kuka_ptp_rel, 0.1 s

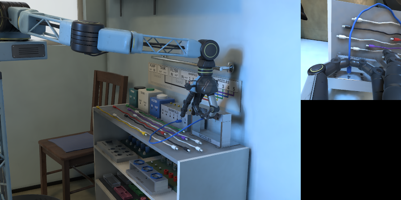R joints 75 99 88 59 83 -84 74, 653 -633 120, -1 0 -100, -1 100 0, 0, tips 0 -15 159, 30 100 174, 0 4 161, -30 99 174. Torso joints 645. Camera -273 -1701 491, 52 83 -21, 85 -53 0

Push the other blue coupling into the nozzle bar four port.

PTP_REL {A1 1.76, A2 0.00, A3 -0.40, A4 2.09, A5 0.00, A6 -0.25, A7 0.89}
GRIP(0.4)
SET_thumb({thumb_x 0.0, thumb_y -3.0, thumb_z 1.1})
SET_index({index_x 0.0, index_y 2.9, index_z -1.9})
SET_middle({middle_x 0.0, middle_y 4.1, middle_z 2.1})
SET_ring({ring_x 0.0, ring_y 3.1, ring_z -2.2})
